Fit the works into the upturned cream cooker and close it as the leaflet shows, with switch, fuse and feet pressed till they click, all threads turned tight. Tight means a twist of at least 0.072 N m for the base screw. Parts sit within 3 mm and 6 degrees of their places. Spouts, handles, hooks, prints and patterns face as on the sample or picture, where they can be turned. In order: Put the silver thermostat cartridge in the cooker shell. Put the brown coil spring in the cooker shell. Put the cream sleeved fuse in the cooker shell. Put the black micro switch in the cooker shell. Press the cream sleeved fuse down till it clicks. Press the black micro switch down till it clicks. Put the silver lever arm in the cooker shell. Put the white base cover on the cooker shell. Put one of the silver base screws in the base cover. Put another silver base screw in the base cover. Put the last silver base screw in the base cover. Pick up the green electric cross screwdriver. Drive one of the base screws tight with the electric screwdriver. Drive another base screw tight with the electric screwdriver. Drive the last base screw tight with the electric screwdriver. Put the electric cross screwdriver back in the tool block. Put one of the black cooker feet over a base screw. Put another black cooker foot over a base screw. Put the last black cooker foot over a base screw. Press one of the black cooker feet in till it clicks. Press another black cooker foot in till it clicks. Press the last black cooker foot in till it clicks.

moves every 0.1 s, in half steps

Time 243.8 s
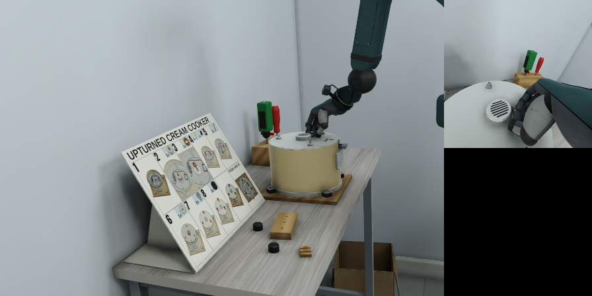C514 R561585595454588492477497597000t518535606i519554608m507544568e614457552

R502502500500502500500
R506502503
R507502503500502500500t500503499i501497499
R508500501m500500499
R508502501500502500500m500500498
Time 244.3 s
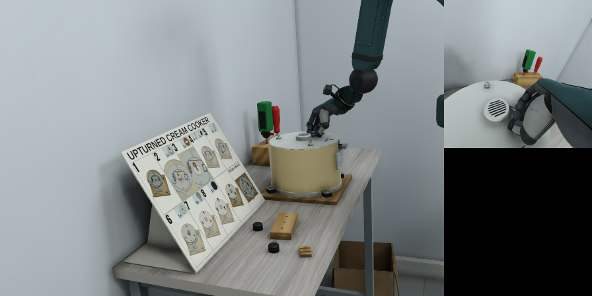C514 R563585595454588492478498598000t518536606i519554608m507544568e615457553

R507502503
Rt499503499
hold
R502502500
Rt499504498i500496498
